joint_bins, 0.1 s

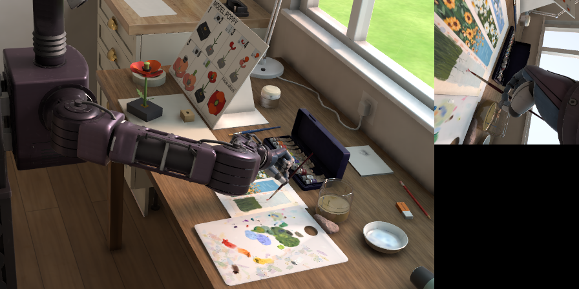R joints 85 37 -110 100 14 -46 28, 619 -99 75, 67 -38 -64, 50 86 1, 0, tips 15 31 91, 16 45 91, 6 37 58, -8 35 51, -18 34 46. Torso joints 569. Base. Camera -155 -1288 992, 37 78 -51, 92 -37 10

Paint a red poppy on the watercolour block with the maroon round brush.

128 128 128 128 128 128 128 2 128 128 128 128 128 128 128 128 128 128 128 128 128 128 128 128 128 128 128
